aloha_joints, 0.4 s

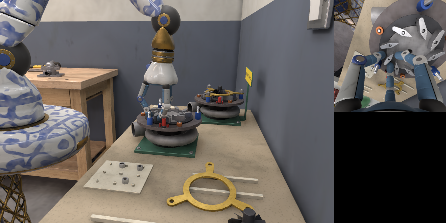R joints -36 23 -25 115 14 50 -2, 429 104 104, -9 0 -100, 99 8 -9, 24, tips 0 -21 147, 17 10 146, -17 9 146. Torso joints 523. Base. Camera 580 -574 317, -17 94 -28, 98 18 1
[-0.632, 0.403, -0.443, 2.008, 0.247, 0.871, -0.042, 0.17, 0.000, -0.021, 0.147, 0.017, 0.010, 0.146, -0.017, 0.009, 0.146, 0.523, 0.000, 0.000, 0.000]

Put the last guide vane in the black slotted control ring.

[-0.629, 0.348, -0.462, 1.970, 0.208, 0.959, -0.029, 0.20, 0.000, -0.021, 0.147, 0.019, 0.011, 0.147, -0.019, 0.010, 0.147, 0.523, 0.000, 0.000, 0.000]
